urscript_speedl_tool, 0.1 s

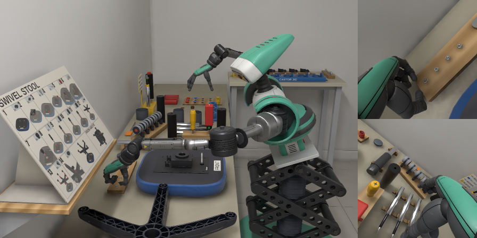R 106 493 1946, 0 100 0, -100 0 10, 96, tips 15 -12 123, 21 106 124, 4 106 125, -13 107 122, -28 104 102. L -264 743 1364, 0 100 0, 95 0 -31, 11, tips 17 -28 107, 18 -66 107, 6 -43 74, -10 -40 66, -22 -39 60. Base. Camera 777, -1 32 95, 100 2 0

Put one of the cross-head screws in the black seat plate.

speedl(in_tool([0.000, 0.000, 0.000, 0.00, 0.00, 0.00]), a=5) # right
rq_move(0) # right
set_thumb([0.000, 0.000, 0.000]) # right
set_index([0.000, 0.000, 0.000]) # right
set_middle([0.000, 0.000, 0.000]) # right
set_ring([0.000, 0.000, 0.000]) # right
set_little([0.000, 0.000, 0.000]) # right
speedl(in_tool([0.020, -0.021, 0.014, 0.00, -0.04, 0.10]), a=5) # left
rq_move(225) # left
set_thumb([0.000, 0.000, 0.000]) # left
set_index([0.000, 0.000, 0.000]) # left
set_middle([0.000, 0.000, 0.000]) # left
set_ring([0.000, 0.000, 0.000]) # left
set_little([0.000, 0.000, 0.000]) # left
set_base([0.000, 0.000, 0.00])
